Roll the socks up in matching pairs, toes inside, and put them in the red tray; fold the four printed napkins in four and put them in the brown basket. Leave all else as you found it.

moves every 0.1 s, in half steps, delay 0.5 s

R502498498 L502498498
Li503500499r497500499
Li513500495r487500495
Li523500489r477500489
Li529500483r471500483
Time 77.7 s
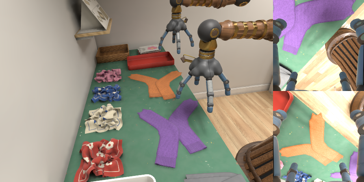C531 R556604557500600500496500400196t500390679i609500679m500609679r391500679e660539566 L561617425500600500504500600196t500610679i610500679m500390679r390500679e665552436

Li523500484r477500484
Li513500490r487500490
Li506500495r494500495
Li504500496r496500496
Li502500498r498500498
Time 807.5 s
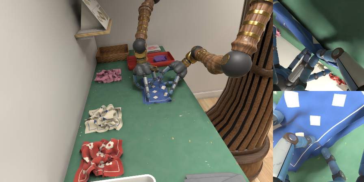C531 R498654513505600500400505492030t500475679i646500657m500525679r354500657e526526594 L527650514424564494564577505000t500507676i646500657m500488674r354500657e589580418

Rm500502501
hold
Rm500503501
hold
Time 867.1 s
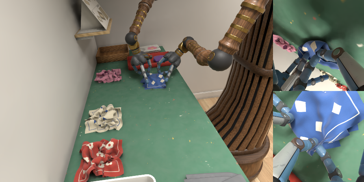C531 R500649551526597502404526492000t500486681i646500657m500503671r354500657e531522620 L527650552429571495570571505000t500508677i646500657m500491672r354500657e589590453

R507440455 L503440456e487486459
R505442456 L503442456e490488461
R505442458 L505442456e490486463
R505440458 L505440458e490484463
R507442455 L505440456
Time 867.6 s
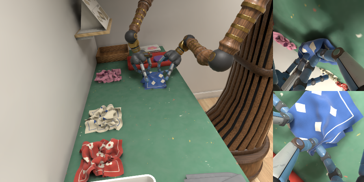C531 R500642545526597502404526493000t500486681i646500657m500503671r354500657e529518619 L528643547429571495570571505000t500508677i646500657m500491672r354500657e587588446

R509452445e486478461 L505450446
R508458435e485484451 L506458436
R508462431e487490447 L506460430
R508462431e489490449 L508462429
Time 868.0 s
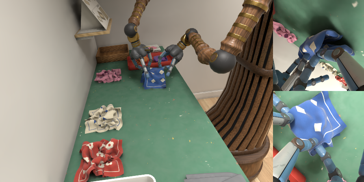C531 R501629536526597502404526493000t500486681i646500657m500503671r354500657e526511615 L528630538429571495570571505000t500508677i646500657m500491672r354500657e585585437

R508462431e491494448 L508462429
R508464433e490494442 L506462432
R508462433e493488444 L506460434
R510466433e495494444 L508464431
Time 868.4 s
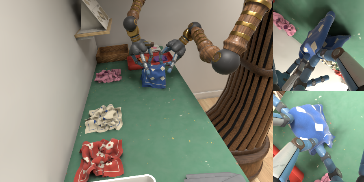C531 R502619524526597502404526492000t500486681i646500657m500503671r354500657e523506606 L529620526429571495570571505000t500508677i646500657m500491672r354500657e585580424

R508478431e496500438 L508478429
R508492431e498508432 L508492429
R510498429e502512432 L508498429
R510498429e504512430 L508498429
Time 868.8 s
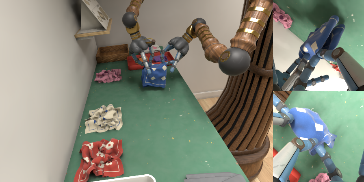C531 R503611508526597503404526493000t500486681i646500657m500503671r354500657e521503595 L530612511429571495570571505000t500508677i646500657m500491672r354500657e586573409

R508498431e506512428 L508498429
R510498431e510514433 L508500429
R510498431e512512429 L508498431
R510500431e516512429 L508498431
